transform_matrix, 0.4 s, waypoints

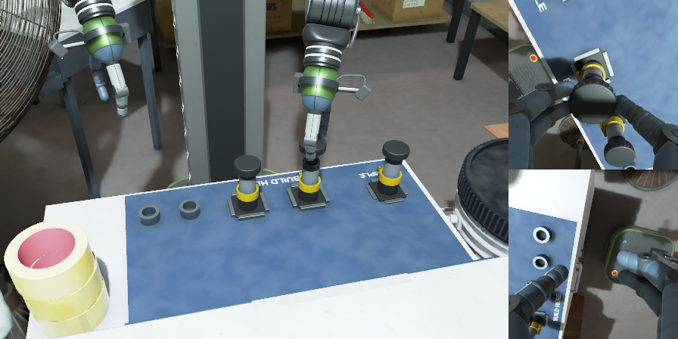R 411 -273 196, 1 1 -100, -95 -30 -1, 51, tips 0 -35 145, 12 33 146, -12 34 147. L 538 64 138, 0 0 -100, 89 -45 0, 40, tips 0 29 145, 12 -27 146, -12 -28 146. Base. Camera 1228 -201 663, -76 17 -63, 22 98 0
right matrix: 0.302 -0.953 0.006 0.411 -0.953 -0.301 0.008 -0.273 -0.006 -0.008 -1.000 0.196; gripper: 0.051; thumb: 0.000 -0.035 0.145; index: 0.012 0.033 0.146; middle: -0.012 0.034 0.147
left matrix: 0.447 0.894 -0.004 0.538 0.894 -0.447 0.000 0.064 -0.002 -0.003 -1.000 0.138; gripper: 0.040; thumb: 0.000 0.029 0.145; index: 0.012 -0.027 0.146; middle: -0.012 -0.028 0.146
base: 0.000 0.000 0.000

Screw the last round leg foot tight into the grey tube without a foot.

right matrix: 0.295 -0.956 0.003 0.411 -0.956 -0.295 0.000 -0.275 0.001 -0.003 -1.000 0.197; gripper: 0.052; thumb: 0.000 -0.035 0.146
left matrix: 0.447 0.894 -0.004 0.538 0.894 -0.447 0.000 0.064 -0.002 -0.003 -1.000 0.136; gripper: 0.025; thumb: 0.000 0.019 0.143; index: 0.012 -0.020 0.145; middle: -0.012 -0.018 0.143
